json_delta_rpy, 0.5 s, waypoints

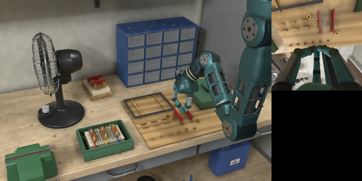R 339 -121 115, 0 0 -100, -95 -32 0, 0, tips 0 -8 153, 7 4 153, -7 4 153. Base. Camera -69 836 833, 48 -70 -53, -82 -57 2

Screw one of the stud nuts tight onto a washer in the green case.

{"arm": {"position": {"x": 26.7, "y": -36.0, "z": 0.1}, "rotation": {"roll": 0.0, "pitch": 0.0, "yaw": -3.0}, "grip": 0.14, "thumb": {"thumb_x": 0.0, "thumb_y": -12.1, "thumb_z": 0.0}, "index": {"index_x": 10.7, "index_y": 6.4, "index_z": -0.2}, "middle": {"middle_x": -9.1, "middle_y": 5.1, "middle_z": -1.0}}, "base": {"forward": -0.1, "left": 0.0, "turn_left": 0.0}}
